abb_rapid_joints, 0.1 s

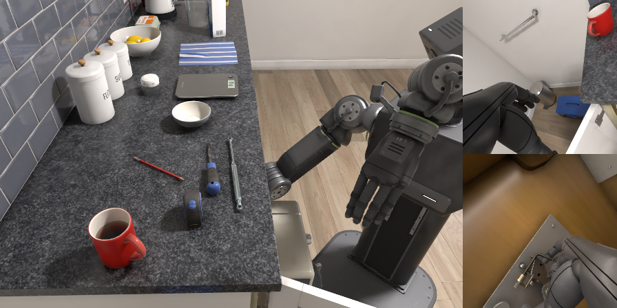R joints 37 22 10 43 92 -61 2, 667 -304 317, 24 96 -13, 95 -26 -16, 41, tips 13 2 99, 12 76 99, 5 37 62, -8 34 56, -18 33 50. L joints 155 13 -117 90 119 -72 65, 469 -5 728, 0 0 -100, -100 0 0, 81, tips 13 10 103, 18 -89 104, 3 -90 105, -11 -90 102, -24 -88 86. Torso joints 530. Camera 893 98 1133, -55 -53 -64, -69 72 0
T_ROB_R: MoveAbsJ [37.4,22.3,9.7,42.6,91.7,-60.7,2.2], vmax, fine, tool0;
T_ROB_R: g_MoveTo 41.1;
T_ROB_R: Set_thumb [12.5,2.4,99.2];
T_ROB_R: Set_index [12.3,75.6,99.2];
T_ROB_R: Set_middle [5.1,36.5,62.4];
T_ROB_R: Set_ring [-8.4,33.8,55.6];
T_ROB_R: Set_little [-18.4,32.8,50.3];
T_ROB_L: MoveAbsJ [155.4,13.0,-117.2,89.7,119.1,-72.3,65.4], vmax, fine, tool0;
T_ROB_L: g_MoveTo 80.6;
T_ROB_L: Set_thumb [12.6,10.3,103.3];
T_ROB_L: Set_index [17.7,-89.0,104.3];
T_ROB_L: Set_middle [3.3,-89.5,105.2];
T_ROB_L: Set_ring [-10.5,-90.1,102.1];
T_ROB_L: Set_little [-23.6,-87.9,85.7];
Set_torso [530.3];

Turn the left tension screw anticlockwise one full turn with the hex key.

T_ROB_R: MoveAbsJ [36.2,22.7,10.0,45.0,91.7,-60.6,3.4], vmax, fine, tool0;
T_ROB_R: g_MoveTo 26.4;
T_ROB_R: Set_thumb [12.6,2.3,99.2];
T_ROB_R: Set_index [14.3,66.6,100.2];
T_ROB_R: Set_middle [5.2,36.7,63.0];
T_ROB_R: Set_ring [-8.5,33.6,56.2];
T_ROB_R: Set_little [-18.0,32.1,50.4];
T_ROB_L: MoveAbsJ [155.5,13.1,-117.2,89.9,119.1,-72.3,65.5], vmax, fine, tool0;
